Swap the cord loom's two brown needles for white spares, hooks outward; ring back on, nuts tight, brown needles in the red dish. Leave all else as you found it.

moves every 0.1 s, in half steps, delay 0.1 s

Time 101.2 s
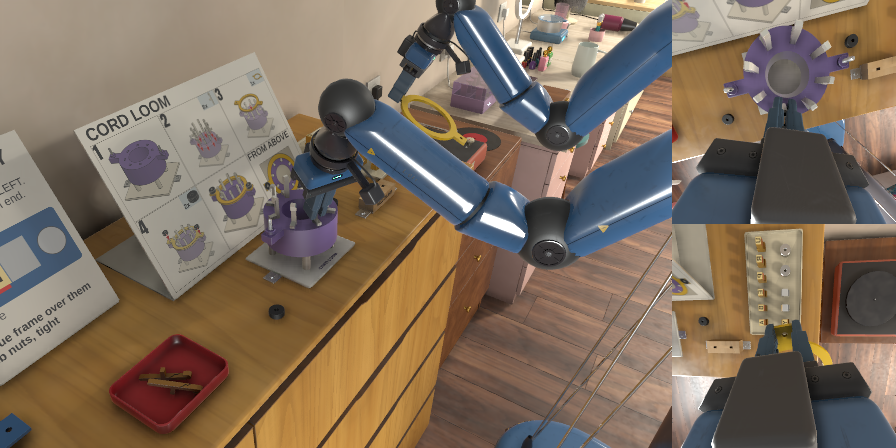C536 R535625544460590517539500592024e614625510 L495635445480593532583499556007e575614405

L500508500
L498508500
hold
L496508503
hold
L495508505
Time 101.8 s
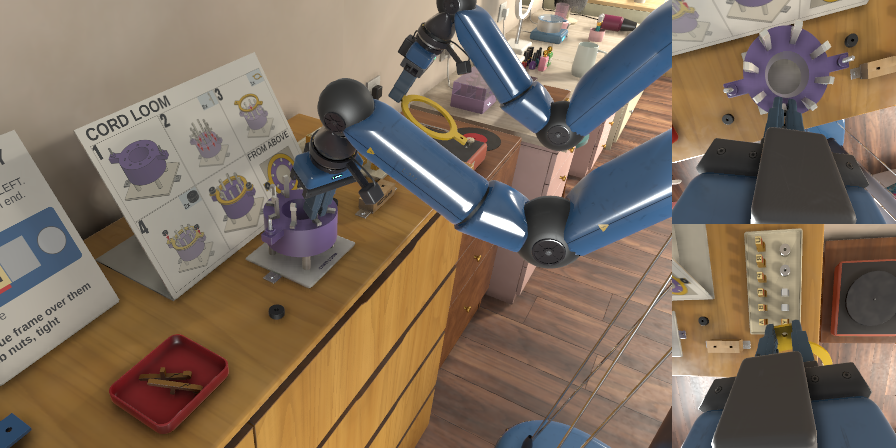C536 R536625543459590517539500592024e614625510 L495635445480593531583499556007e575614405

L493508507
L491508507
L491508509
L492506511
L492508513
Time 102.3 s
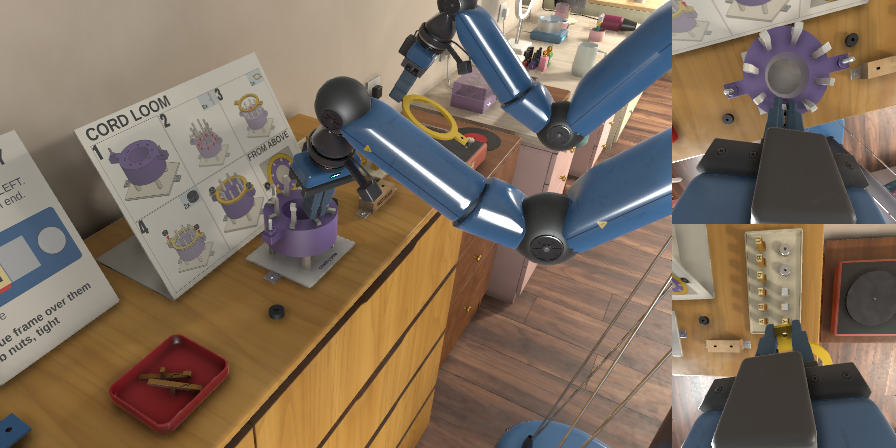C536 R536624543459590517539500592024e614625510 L494635445481593530583498556007e574613406

L490508516
L492508513
L496506511
L497508509
L499508506
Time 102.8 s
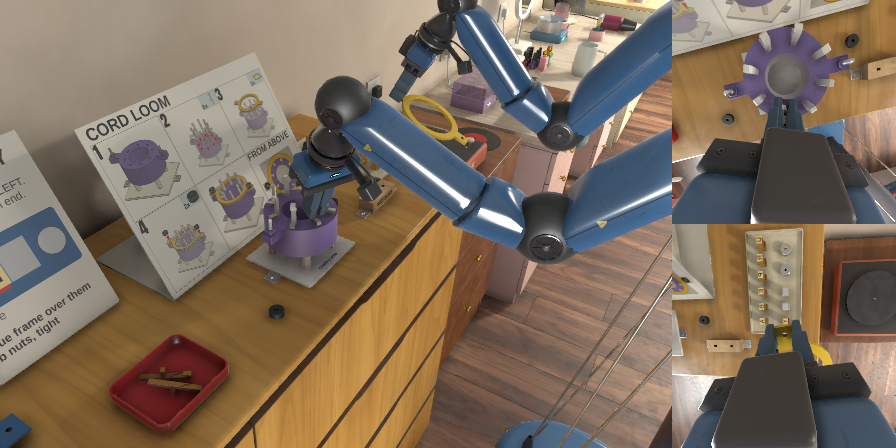C536 R536624543459590517539500592024e614625510 L494635446481593530583499556007e574613406

L500508502502500502500
L500508502
L502506500
hold
L502508498
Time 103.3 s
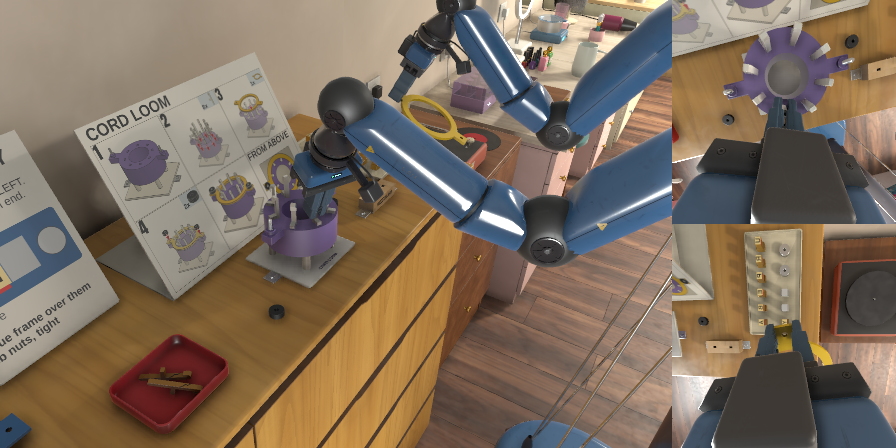C536 R535625544460590517539500592024e614625510 L495635446480593531583500556007e575614405

hold
L500508500
L502508502
L505508503
hold
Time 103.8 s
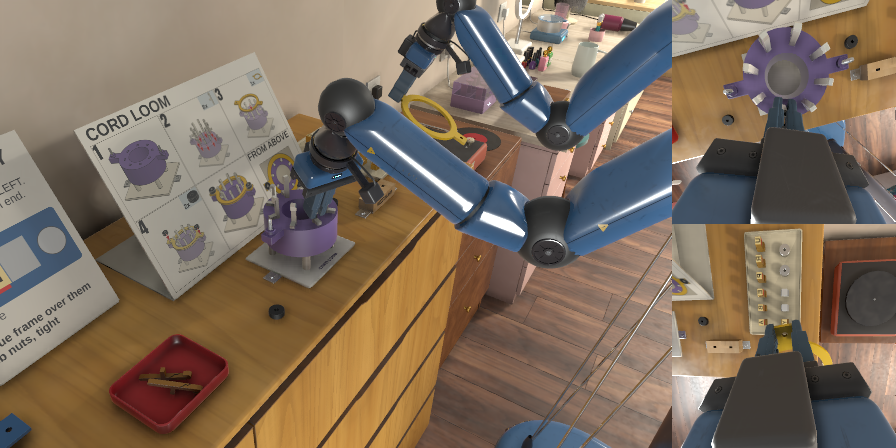C536 R536625544459590517539500592024e614625510 L495635446479593531583500556007e575614405

L503508504
L505508505
L507508507
hold
hold
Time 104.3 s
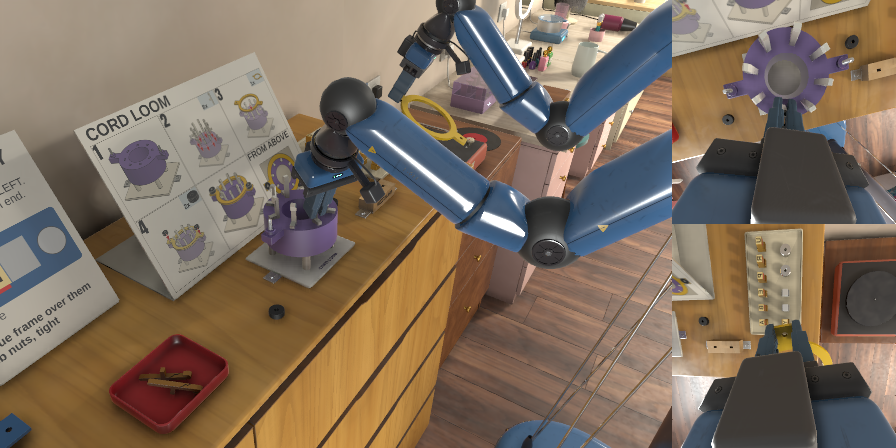C536 R535625543460590517539500592024e614625510 L495635446479593531583500556007e576614405

hold
L500498502500500500500
hold
hold
hold
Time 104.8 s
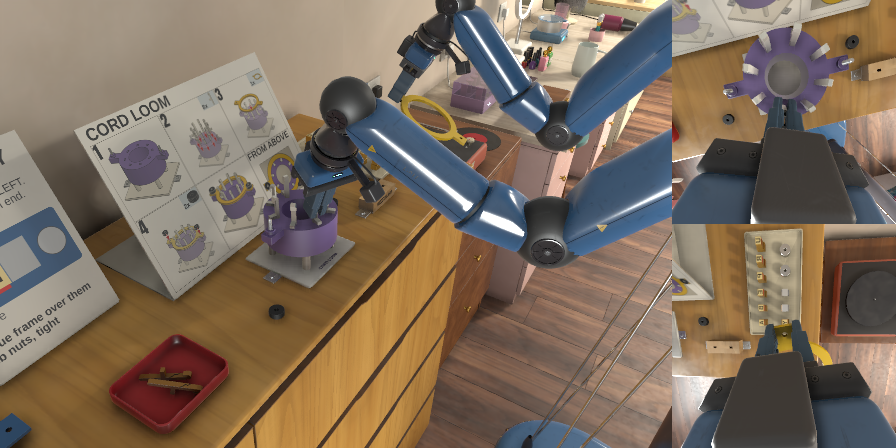C536 R535625544460590517539500592024e614625510 L495634446479593530583501556007e576614406

L500500500500500500500
hold
hold
hold
L502498500500500500511
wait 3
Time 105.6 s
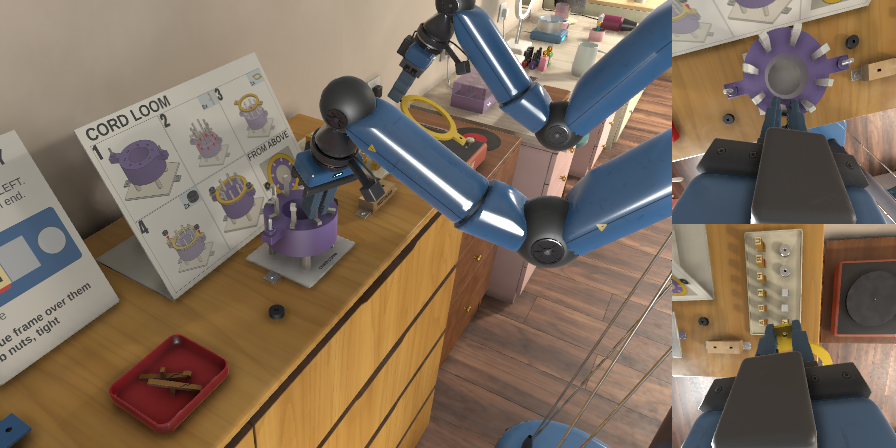C536 R535625544460590517539500592024e614625510 L495634446479593530583501556018e576614406

hold
L500500500
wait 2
R499498496500502500500 L500496500
R493498483494510499500 L505484503502500498500
R483500466488520500500 L506470501502498498520
R472500446480534503500 L498464484499492494500
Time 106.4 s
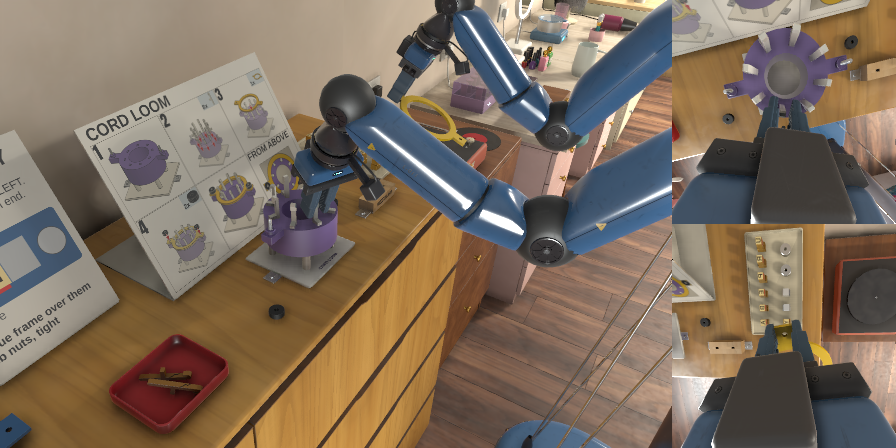C536 R535625542460590517542502591024e614624510 L495633446479593531583500556018e575614406

R463498427475546506500 L484464462496480488500
R454498412470554504500 L471478429493464483500
R449498402466560505500 L461496401489448477500
R446498397464562503500 L457502387487440480500
R448498398464564501500 L457502387486438486500
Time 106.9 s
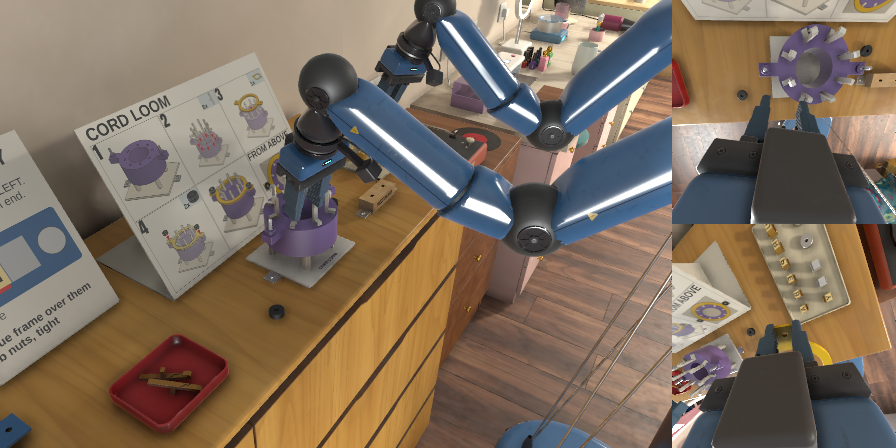C536 R524625522463592511576523560024e606621502 L490627432485597521564494577038e567607403

R451498400465564497500 L463502398486444488500
R453498402464564491500 L469504416486452486500
R455498404466564487500 L482514444488468486500
R456498406469562482500 L492522471492484489500
R458498411474558478500 L496516488495494493500
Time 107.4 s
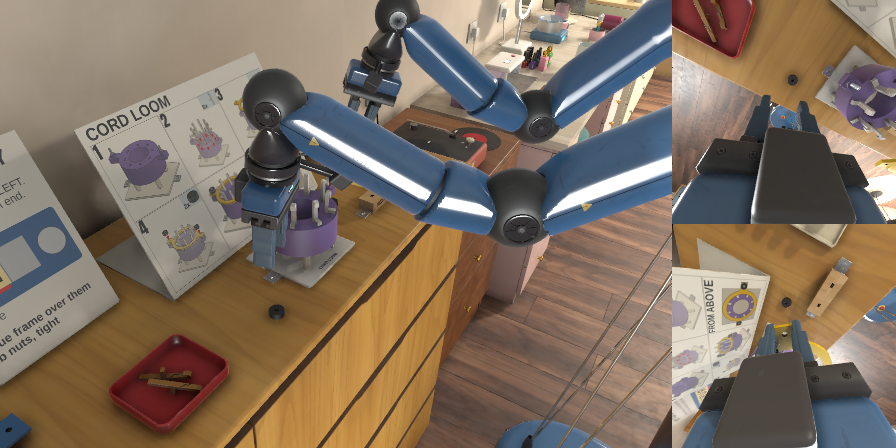C536 R510625494473596501596527496024e593611493 L480629407493600503521498598038e559598396

R464498420480554473500 L499504496498498498500
R472498435486546476500
R480500448491536481500
R489508469494522489500
R496514488
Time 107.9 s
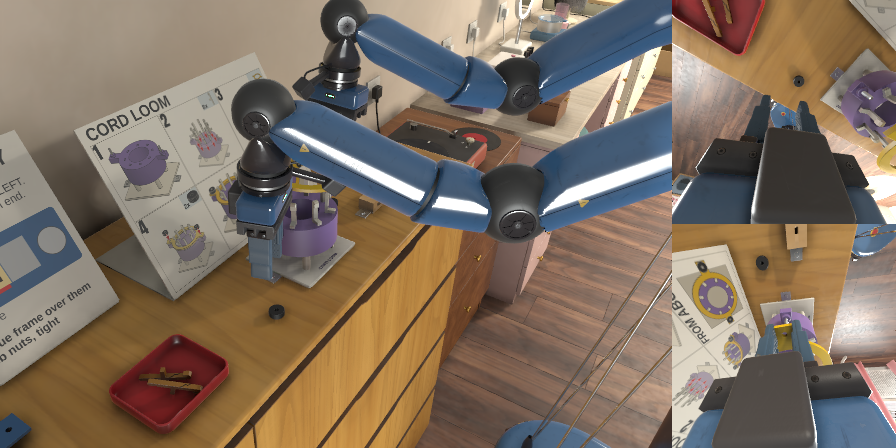C536 R501625473494600493586502449024e580593485 L480631405496600501518500598038e558597396

R498518500498502500500
R500516502
hold
R500502500
hold
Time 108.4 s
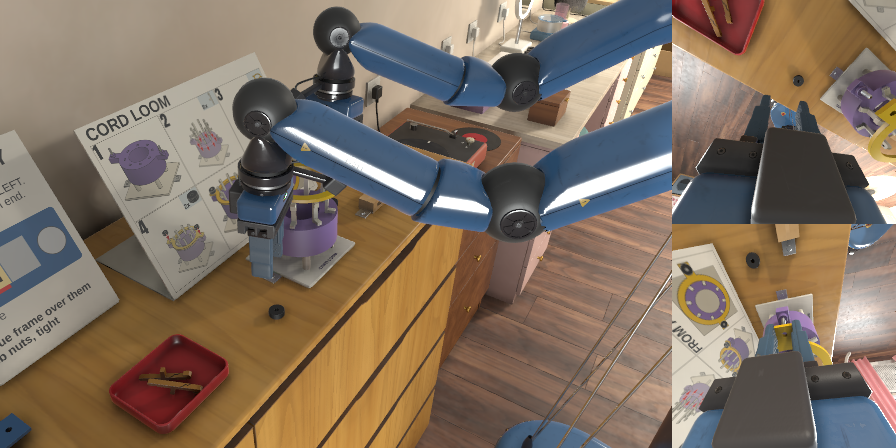C536 R500629472496600492584499446024e580593484 L480631406496600501518500598038e558597396

hold
hold
hold
R500500502
R500506500
R500508500
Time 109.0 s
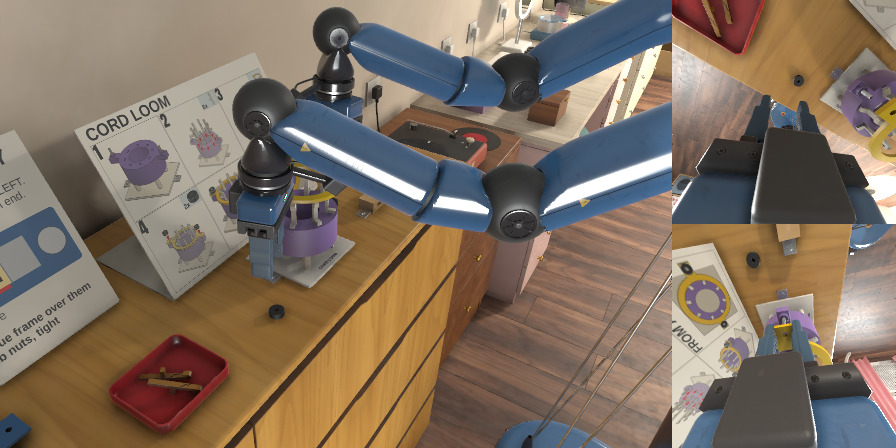C536 R500629472496600492584499446024e579593484 L480631405496600501518500598038e558597396

R502510500
R500508498
R497504494
R497500492
R499500496502500500500
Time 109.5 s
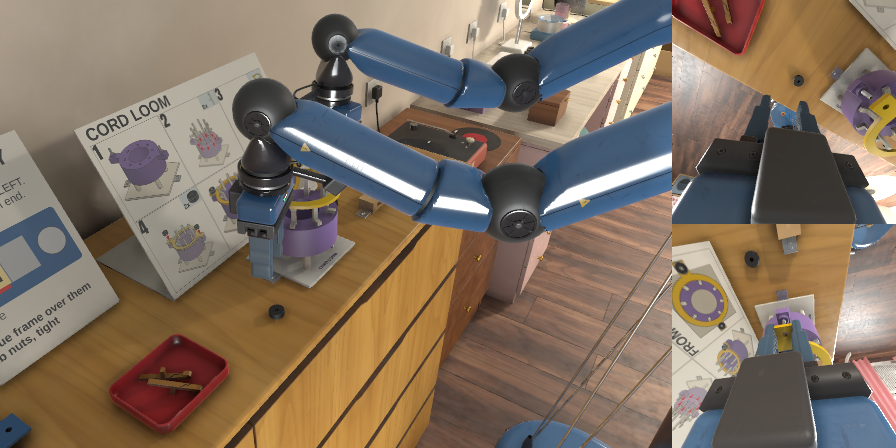C536 R500632471496600492584499446024e580593484 L480631405496600501518500598038e558597396

R500500500506500497500
R502500502508500497500
R502500502508500497500
R502500502505500495500
R502502502504500497500
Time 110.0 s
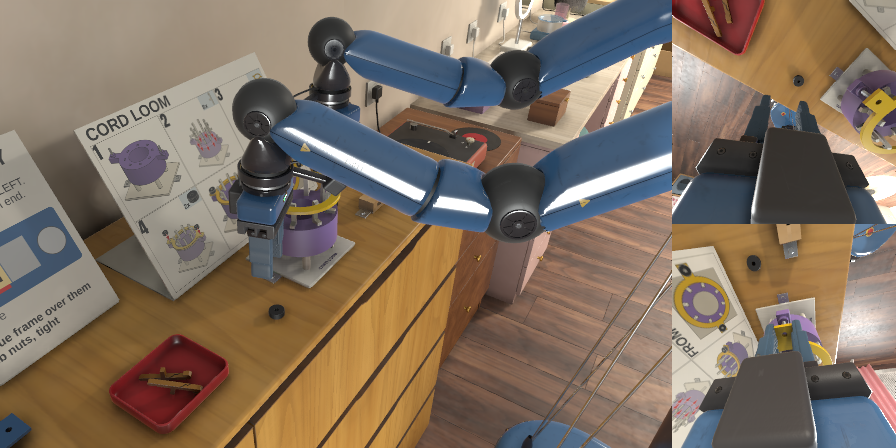C536 R500632471499600498584500446024e579591482 L480631405496600501518500598038e558597396

R502508502
R502510500
R502510500
R500510500
R500510500
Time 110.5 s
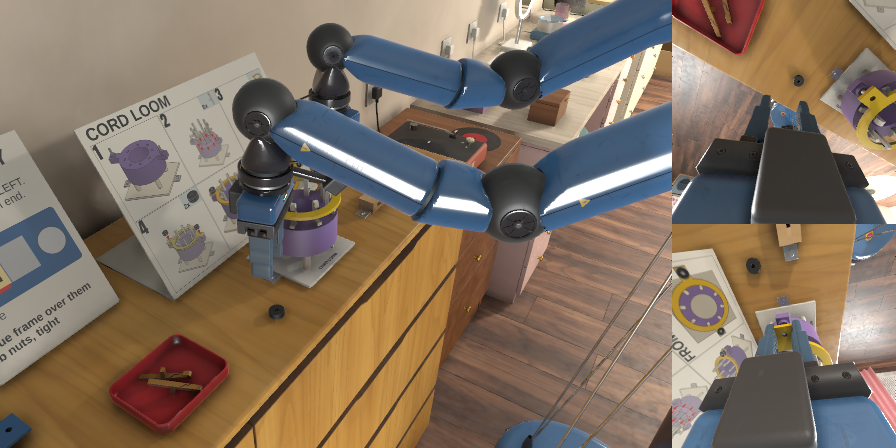C536 R500635472499600499584500446024e579591482 L480631405496600501518500598038e558597396

R500510500
R502510500
R502510500
R500510500
R500506500
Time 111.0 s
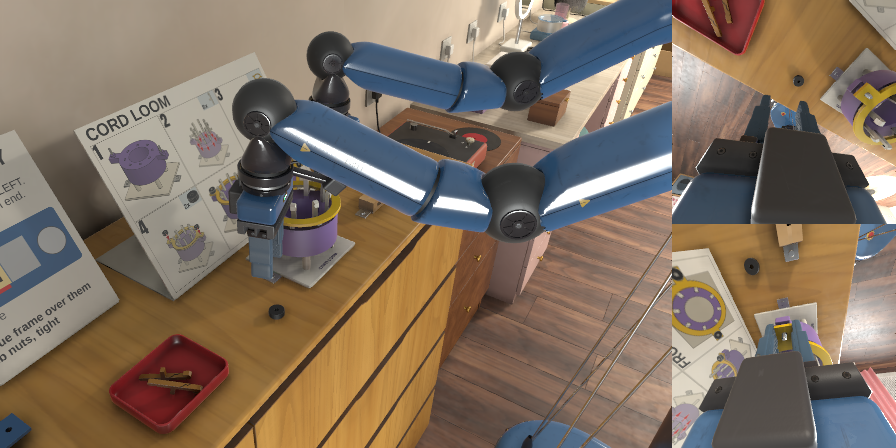C536 R500638472499600499584500446024e579591482 L480631405496600501518500598038e558597396

R500500500500500500500
hold
hold
R500500500500500500513
hold
hold
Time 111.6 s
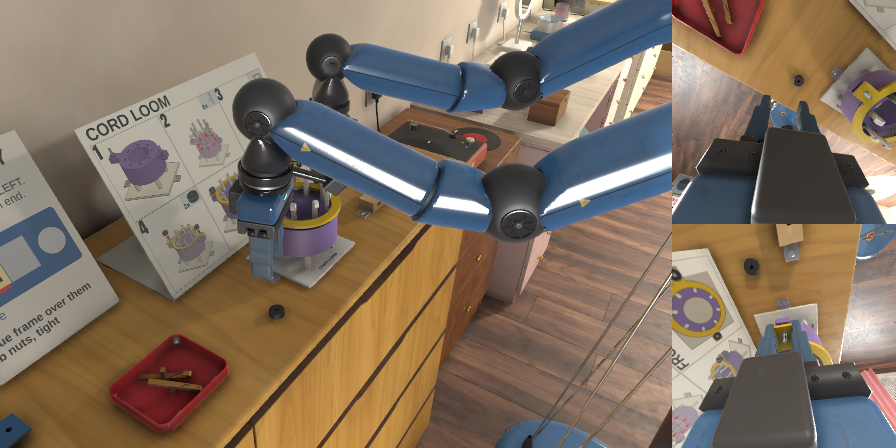C536 R500638472500600499584500446024e579591482 L480631405496600501518500598038e558597396

hold
hold
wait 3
R502480500 L503500508500500498500
R502462502500496500500 L502500514
R501454508500480500500 L503502518500500498500
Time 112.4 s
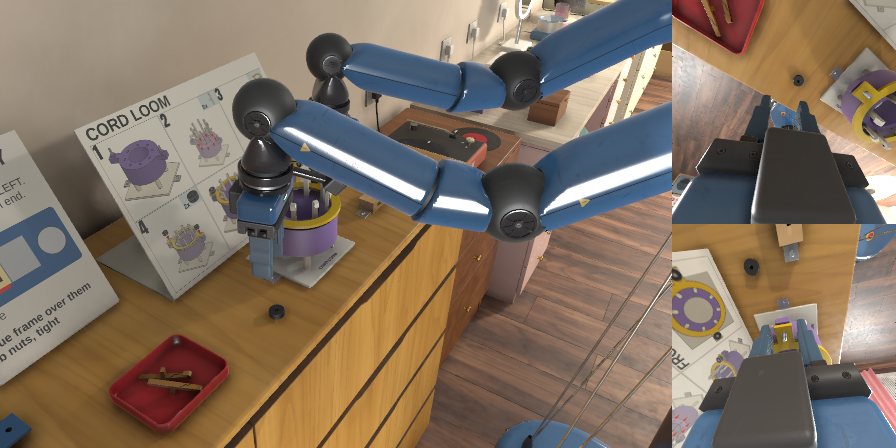C536 R500637472500600499584500446037e579591482 L480631406496600501518500598038e558596396

R502460514500462500500 L505506519
R503476520500446500500 L503514522500498498500
R504492524502434500500 L503524522499498496500
R502500526502428500500 L502532516
R502500526500426500500 L501540510
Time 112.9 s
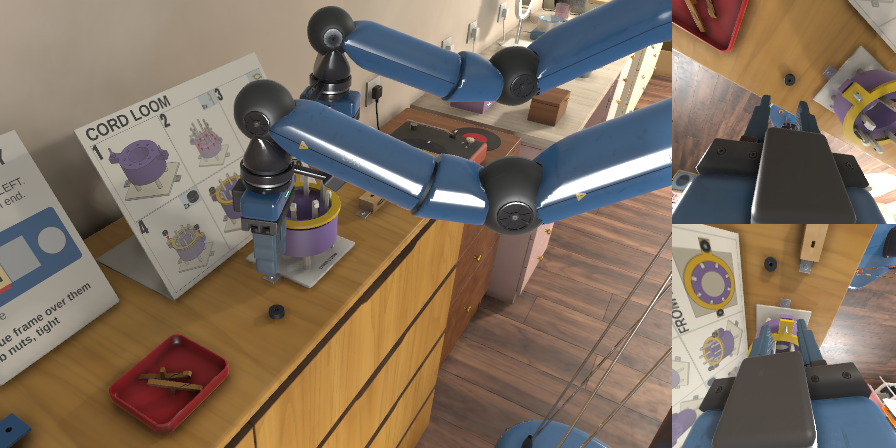C536 R501629476499600499599500483037e578590484 L481634411499600500517500598038e558596399

R504500526500428500500 L501542506
R504502526502428500500 L503540506500500500500
R504506526502428500500 L503538506
R504512526500428500500 L503534504
R502520526500428500500 L503528504500500500500
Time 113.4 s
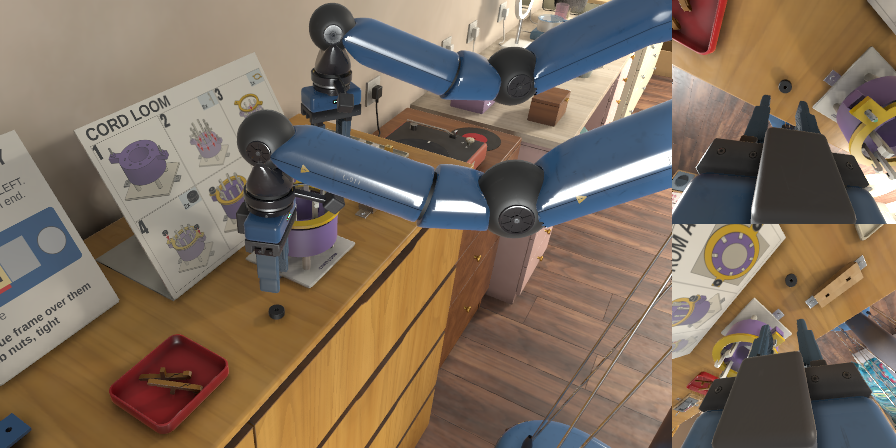C536 R501630483500600500586500550037e578591487 L481645414500600500517500598038e559598400

R502530526500426500500 L501524504
R504546526500428500500 L500518502
R504560524500430500500 L500514500
R503566522502436500500 L500512500
R503564520502444502500 L500512500
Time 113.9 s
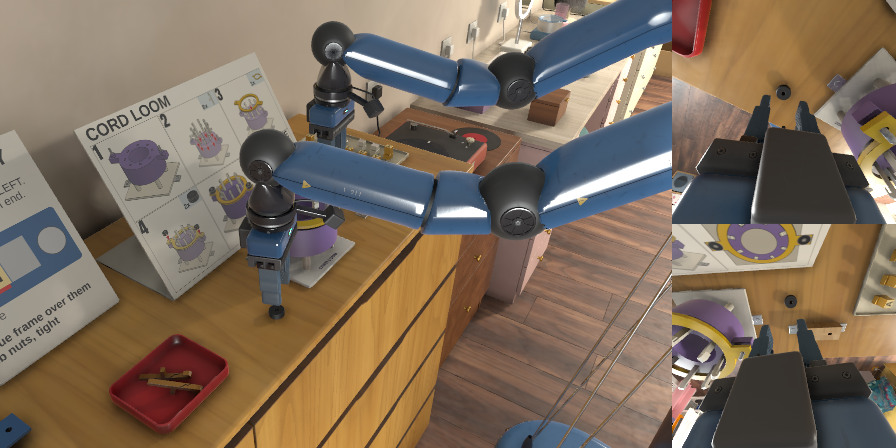C536 R502640490500600499535500594037e580595491 L481652414500600500517500598038e560599400

R502554514500460502500 L502512500
R501540508500476500500 L502512500
R501530504500488500500 L500510500
R500524502500494500500 L500508500
R500514500
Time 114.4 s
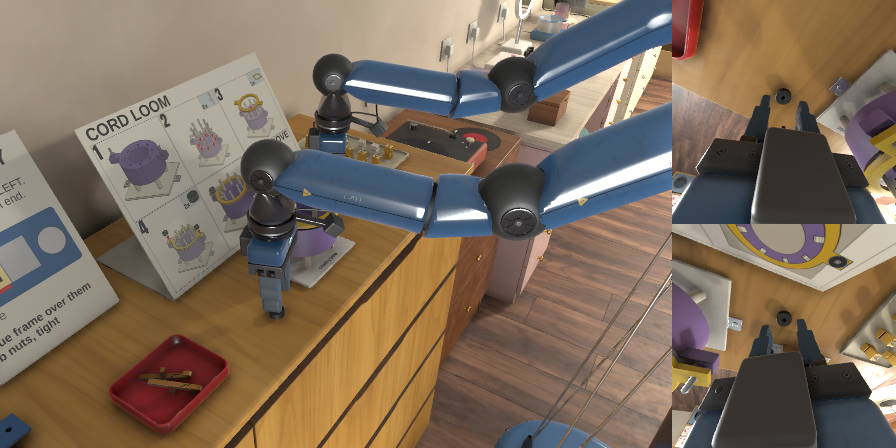C536 R502654493500600500502500600037e582597493 L481655414500600500517500598038e560599400

hold
hold
R502498500 L502500500
hold
hold
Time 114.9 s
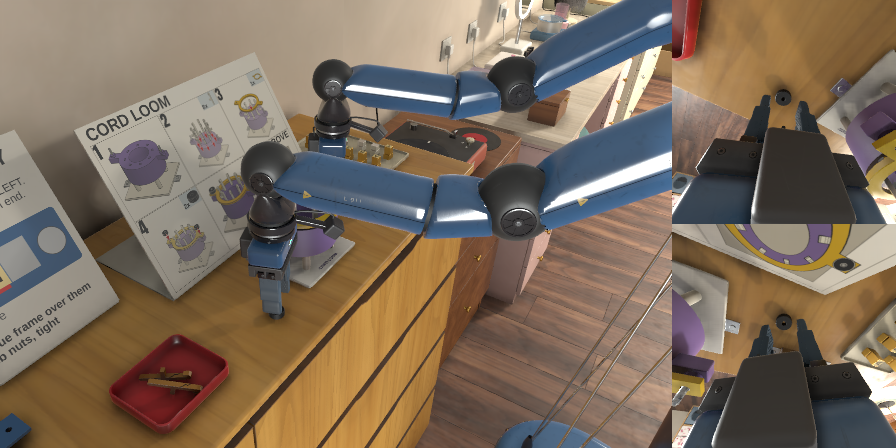C536 R502656493500600500501500600037e582597493 L481656414500600500517500598038e560599400

hold
R500514500 L500512500500500498500
R500526500 L500526500
R500528500 L500528500
R500524500 L500524500
R502514500 L502514500
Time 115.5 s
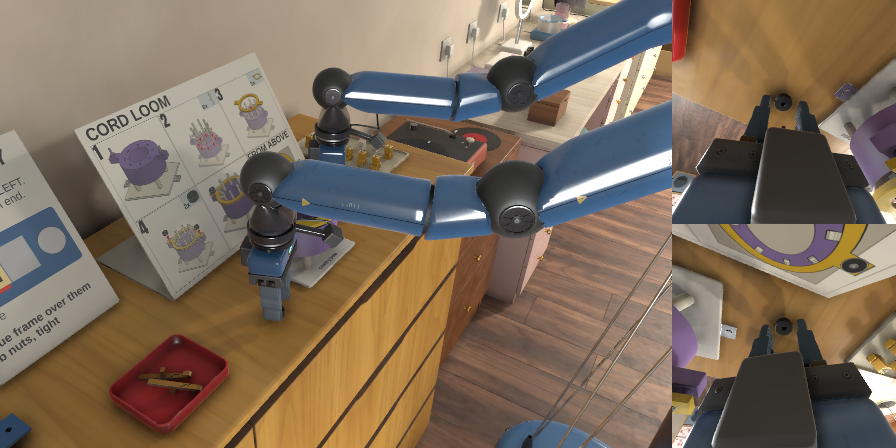C536 R502660493500600500501500600037e582597493 L481660414501600500517500598038e560598400

L500504500
hold
R500500500500500500478 L502498500500502500476
R500500500
hold
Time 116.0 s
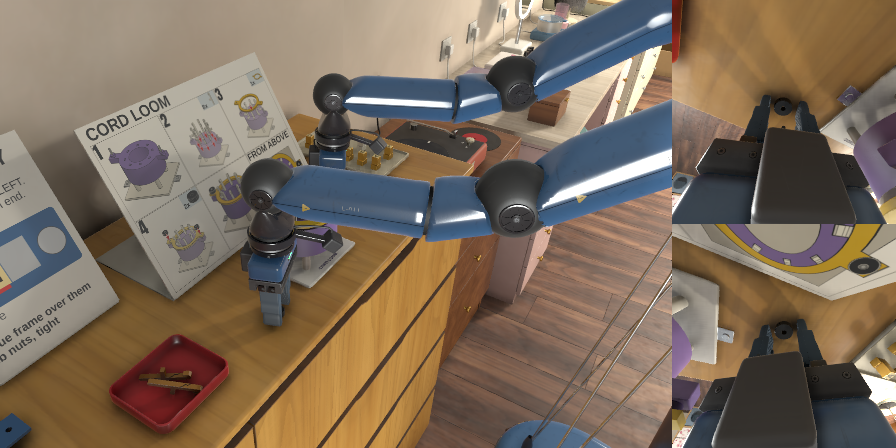C536 R502662493500600500501500600037e581596493 L481662414501600500518500598038e559598400

L500500500
hold
hold
hold
hold
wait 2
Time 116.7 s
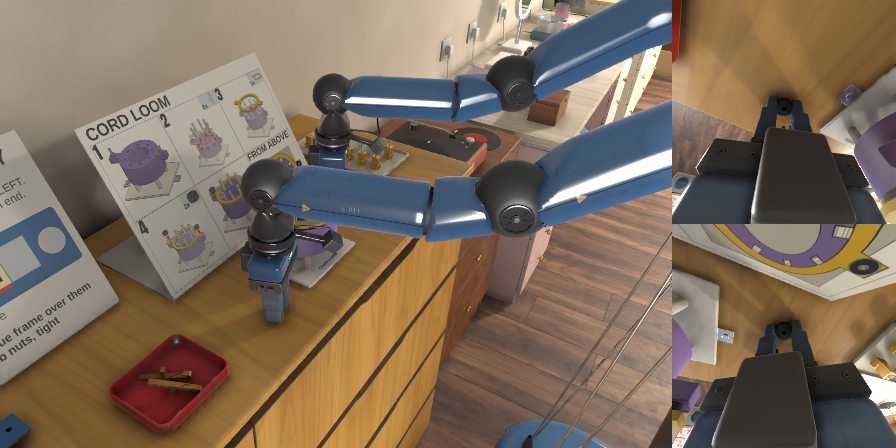C536 R502662493500600500501500600024e581596493 L481662414501600500518500598022e559598400

R500478500 L500480500
R500456498500494500500 L500460502500496500500
R501438494500474500500 L499444506500480500500
R502428488500454500500 L499432510500464500500
R499420482500440500500 L498420516500448500500
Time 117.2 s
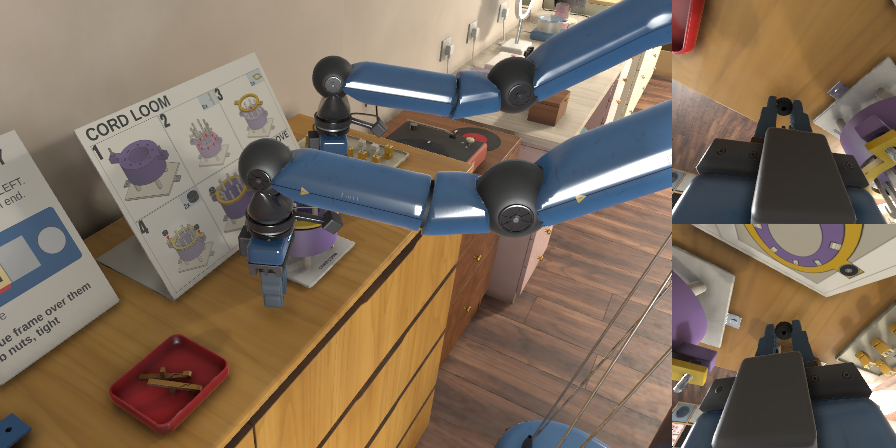C536 R502652493500600500487500599024e582597492 L481653415500600500508500600022e559598400

R499420480500432500500 L499418520500436500500
R499428482500428500500 L497426521500432500500
R499442482500428498500 L497438519500434498500
R497456480502428498500 L497452521500434498500
R497464480502426500500 L495464521500432500500
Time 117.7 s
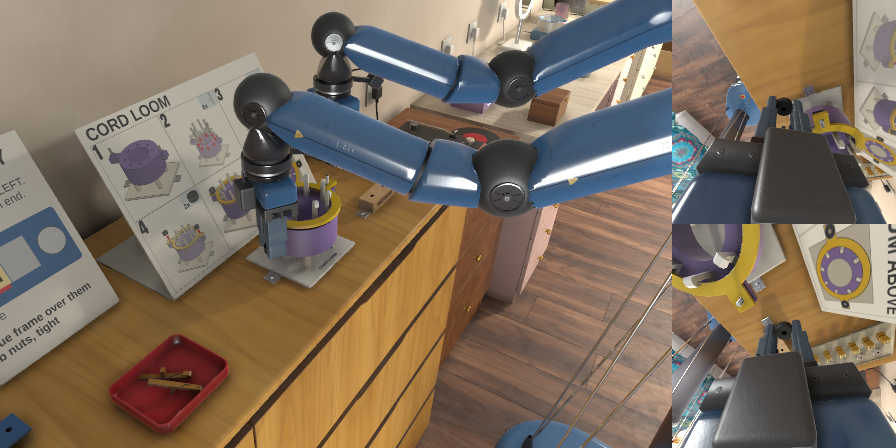C536 R501633487500600500429500571024e580593490 L480633420500600500450500586022e557592403

R499474480500426500500 L497472521500432500500
R499480480500428500500 L497478521500432500500
R499486480500428500500 L497486521500432500500
R499492480500428500500 L497490519500432500500
R499496480500426500500 L497494521500432500500
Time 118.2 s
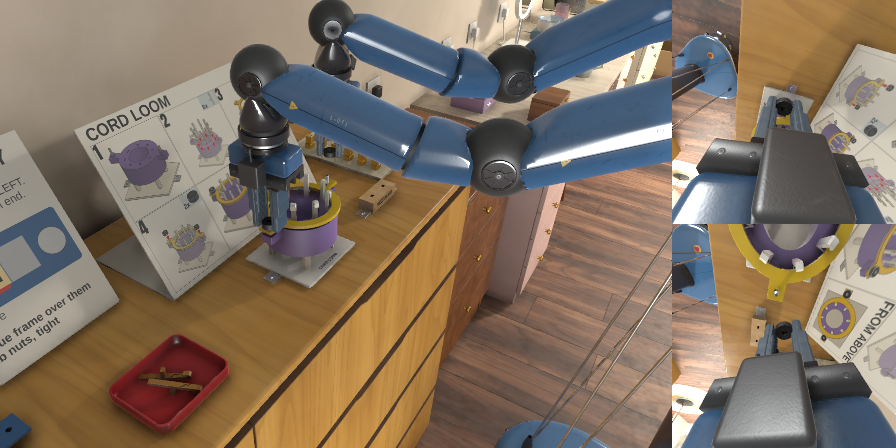C536 R501627482500600500400500508024e578590487 L479628426501600500408501538022e554587406

R497498482500426500500 L497496521500432500500
R497498482500428500500 L497498521498432500500
R499498480500428500500 L497500521498432500500
R499498480500426500500 L497500521500432502500
R499500480500426500500 L499498520500432502500
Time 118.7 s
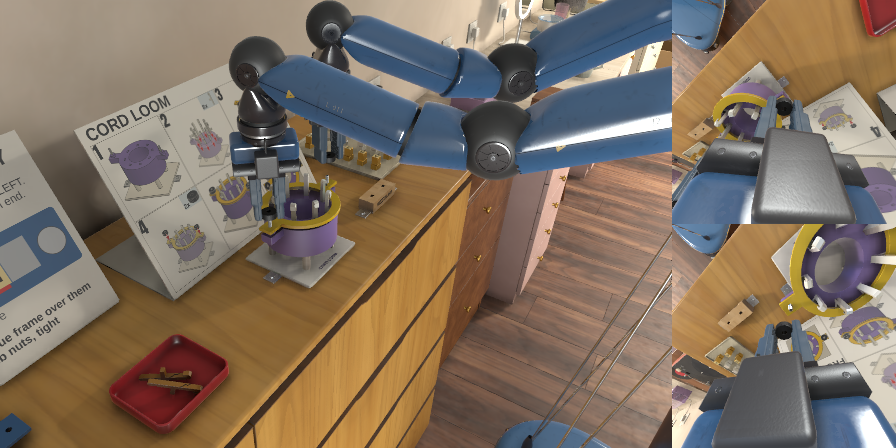C536 R500627476500600500419500442024e577589484 L478627432501600500403501474022e553583410

R499500480500428500500 L499498520500434500500
R499500482500432500500 L497500519500438500500
R500504486500448500500 L498506512500454500500
R499512490498464500500 L499512508500472500500
R499516496498480500500 L501514504500486500500
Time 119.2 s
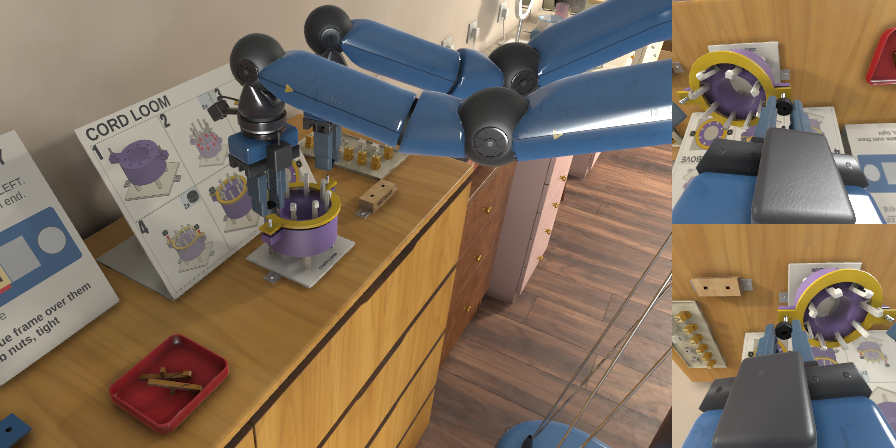C536 R500628472500600500465500406024e577587482 L477628436501600500430500429022e553579412

R500514500500492500500 L500514502500494502500
R502510500
L502502500500500500500
hold
hold
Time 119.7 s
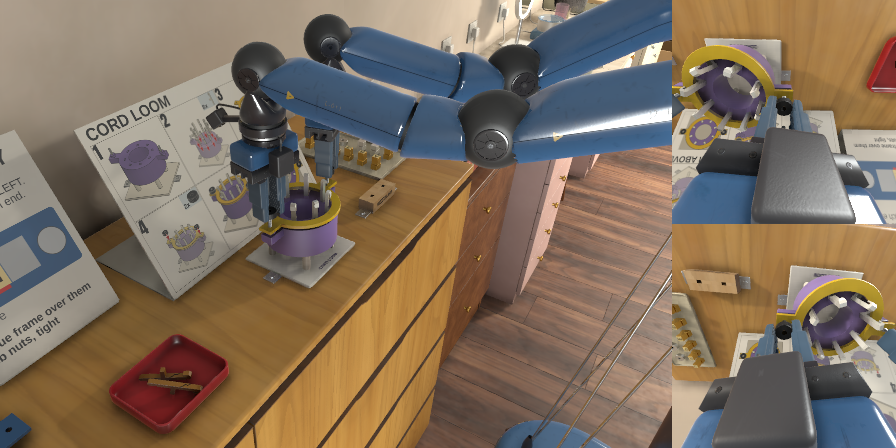C536 R500631471500600500471500404024e577588481 L477631437500600500433500425022e553580413

hold
L500500500
R500502500 L500502500
R500506500 L500504500
R502508500 L502508500
R502510500 L502510500
R500510500 L502512500
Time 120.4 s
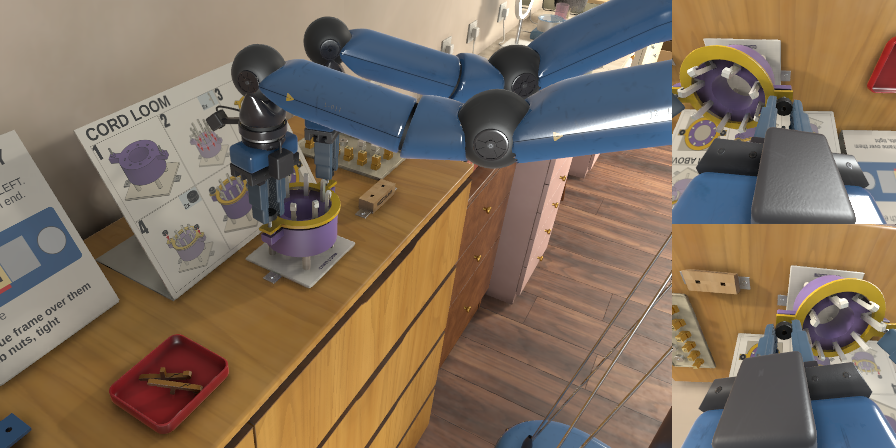C536 R500632471500600500471500404024e578588481 L477632437500600500433500425022e553580412

R500510500 L500510500
R500510500 L500510500
R502508500 L500506500
hold
hold
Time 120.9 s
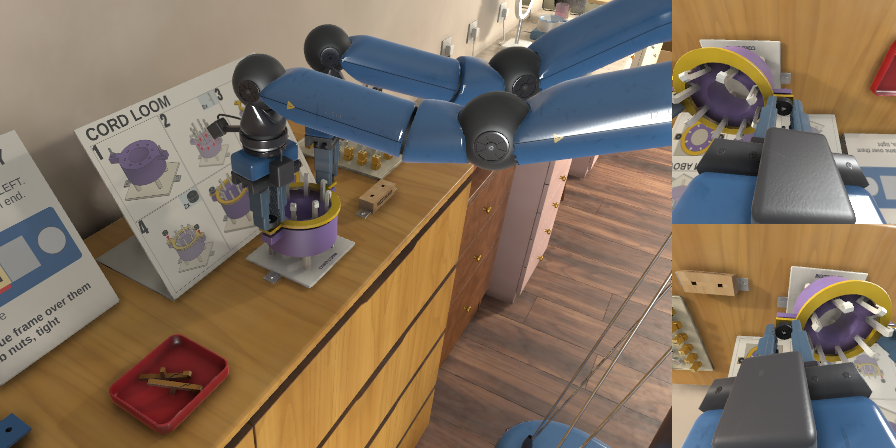C536 R500635471500600500471500404024e578589482 L477635437500600500433500425022e553581412

hold
R502502500500546500500 L500500502500546500500
R502502500500592500500 L500502502500592500500
R502502500500608500500 L502502502502608500500
R502502500500610500500 L502502502502610500500
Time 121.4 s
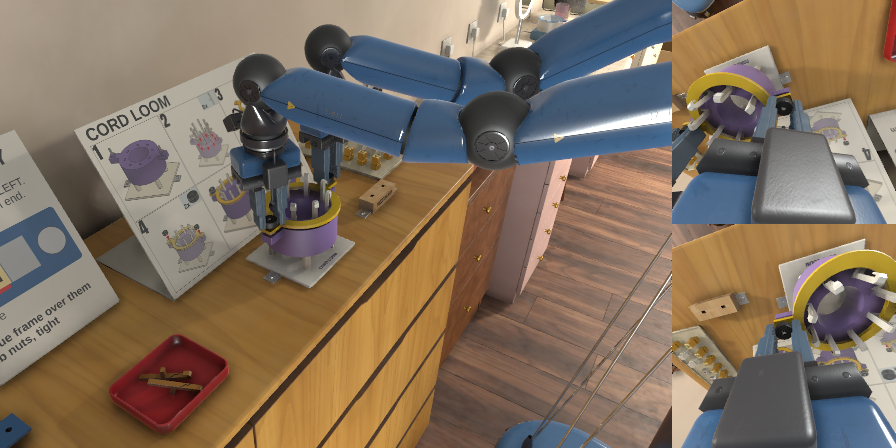C536 R500635471500600500433500426024e578589482 L477635437500600500408500461022e553581412

R502502500500612500500 L502502500500610500500
R502502500500612500500 L502502500500610500500
R502502500498610500500 L502502500500610500500
R502502500498610500500 L502502500500610500500
R502502500500612500500 L502502500500610500500
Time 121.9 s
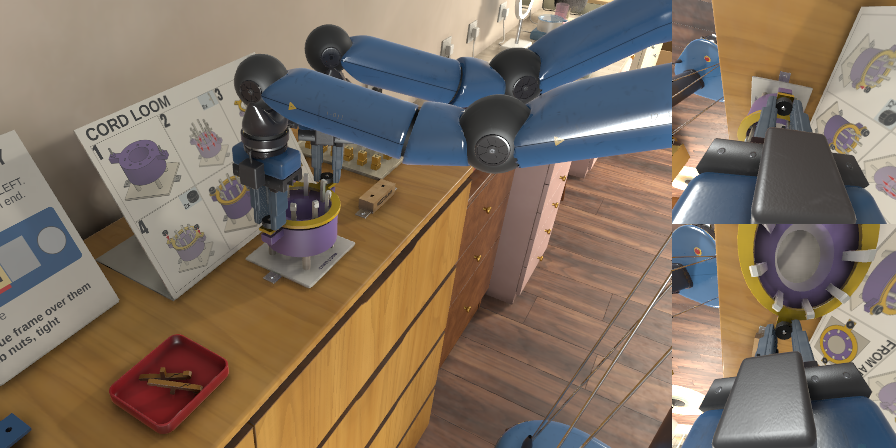C536 R500635472500600500402500520024e578589482 L478635437500600500421500561022e554582412

R502502500500612500500 L502502500500610500500
R502502500500610500500 L502502500500610500500
R502502500500610500500 L500502500500608500500
R502502500500610500500 L500502500500610500500
R500502498500610500500 L500502500500610500500
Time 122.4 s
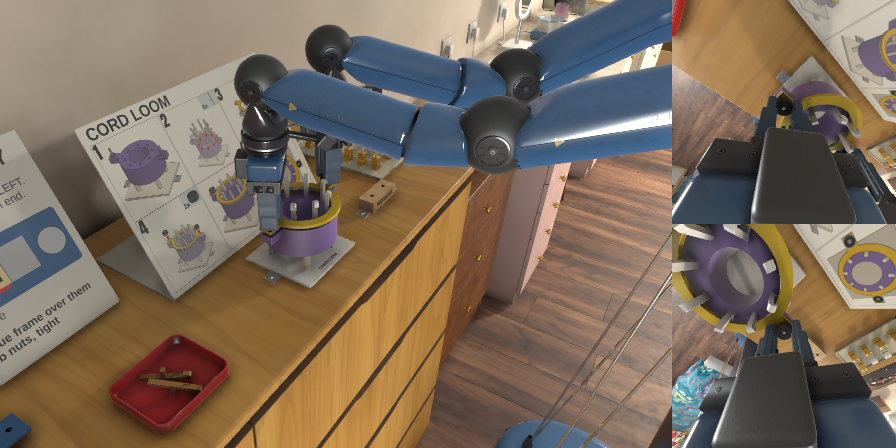C536 R500635471500600500469500595024e578590482 L478635436500600500512500599022e554582412

R500502498500610500500 L500502500500610500500
R500502498498610500500 L500502500500610500500
R500502500498608500500 L500502500500608500500
R500502500500608500500 L500502500500608500500
R500502500500610500500 L500502500500610500500
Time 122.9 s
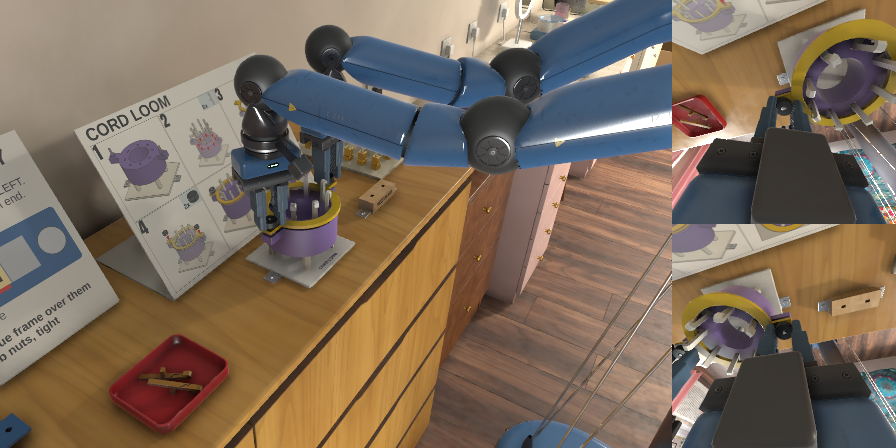C536 R500635471500600500566500575024e578589481 L478635436500600500592500539022e554582412

R500502500498610500500 L500502500500610500500
R500502500498610500500 L500502500500610500500
R500502500500610500500 L500502500500610500500
R500502500500610500500 L500502500500610500500
R500502500500610500500 L500502502500610500500
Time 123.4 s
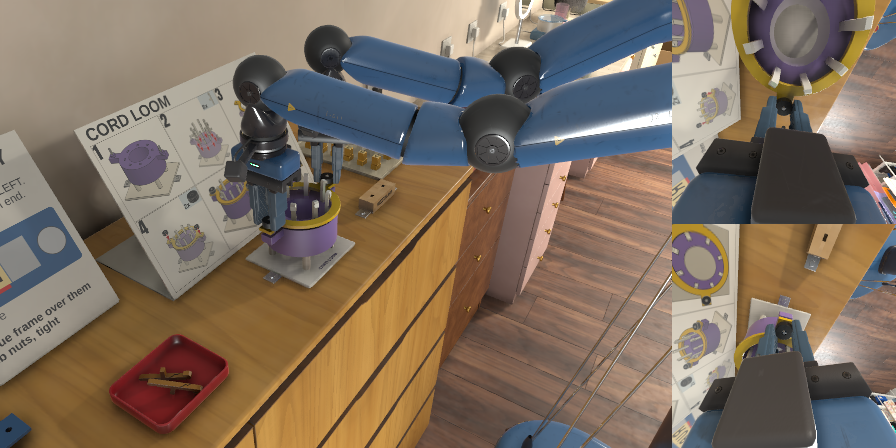C536 R500635471500600500598500480024e578589481 L477635436500600500580500440022e553581412

R500502500500610500500 L500502502500610500500
R500502500500602500510 L500502502500602500511
R500502500500566500500 L500502502500564500500
R500502500500524500500 L500502500500524500500
L500502500500506500500
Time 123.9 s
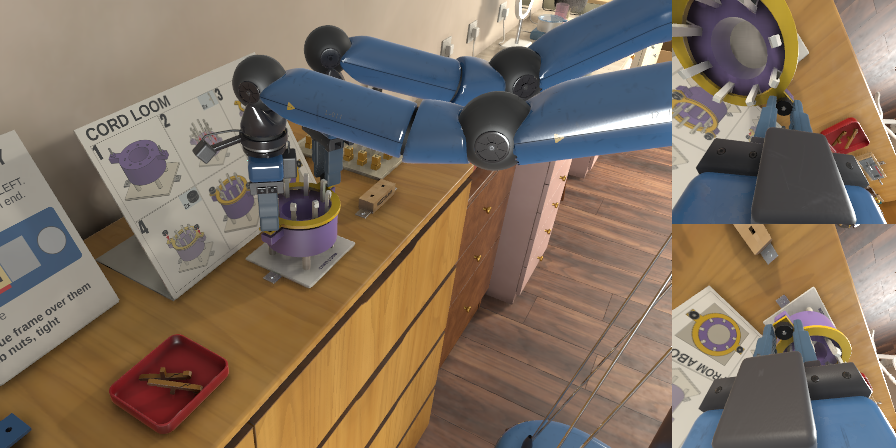C536 R500635471500600500553500415033e578589481 L477635436500600500512500401026e553581412

hold
R502498500500500500500
R502498500
hold
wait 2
R500498500500454500500 L500498500500454500500
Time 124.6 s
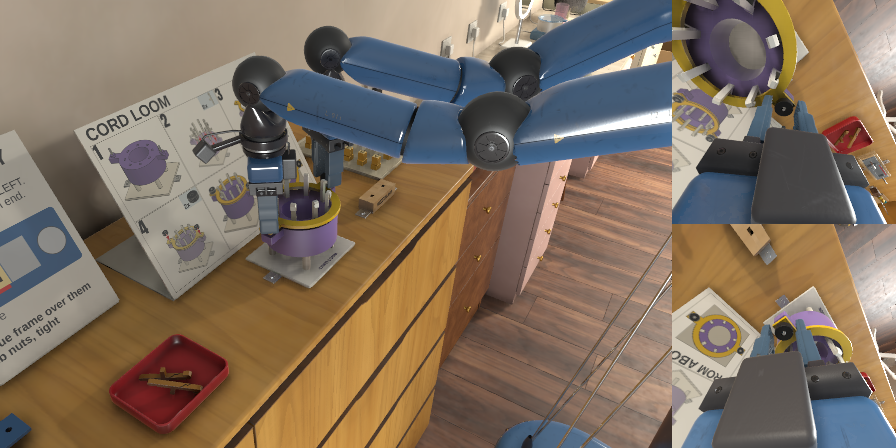C536 R500635471500600500552500415034e578589481 L477635436500600500511500401033e553581412

R500498500500408500500 L502498500500408500500
R502498502500392500500 L502498500500392500500
R502498502500392500500 L502500500500390500500
R502498500500390500500 L502498502500390500500
R500500500500390500500 L502498502500390500500
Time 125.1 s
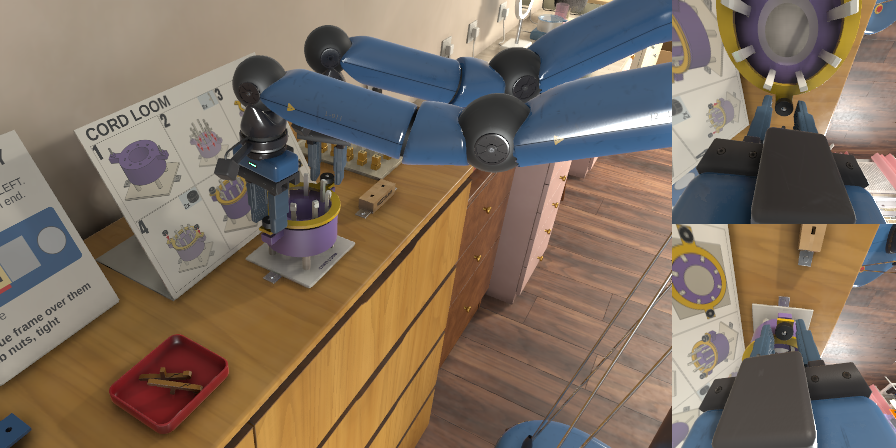C536 R500635471500600500599500484034e578589482 L477635436500600500583500444033e553581412

R500500500500390500500 L502498500500390500500
R500498500500390500500 L500500500500392500500
R502498500500390500500 L500500500500392500500
R502500500500392500500 L502500500500390498500
R502500500500392500500 L502500500500390498500
